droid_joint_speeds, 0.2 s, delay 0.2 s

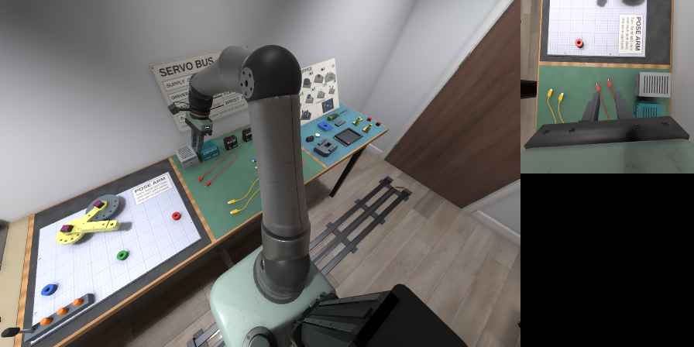R joints 28 27 28 93 11 67 -104, 553 17 195, -5 38 -92, 99 12 0, 27. Torso joints 508. Camera -6 106 661, 51 -36 -78, -58 -82 0

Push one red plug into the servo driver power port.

[-0.02, 0.06, 0.03, -0.06, -0.06, 0.05, -0.14, 0.76, 0.000]
